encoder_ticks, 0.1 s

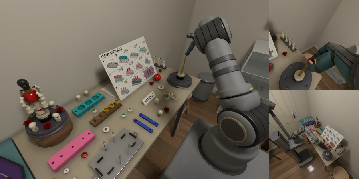R joints 25 48 -54 77 70 42 -21, 415 -485 1025, 31 11 -95, 33 -94 0, 12, tips 13 22 104, 13 55 105, 5 38 53. Torso joints 579. Base. Camera 141 362 1400, 50 -59 -64, -76 -65 0
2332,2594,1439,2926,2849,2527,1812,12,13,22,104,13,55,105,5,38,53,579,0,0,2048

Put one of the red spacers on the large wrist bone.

2332,2595,1446,2932,2859,2513,1801,0,14,29,102,13,48,103,5,38,53,579,0,0,2048
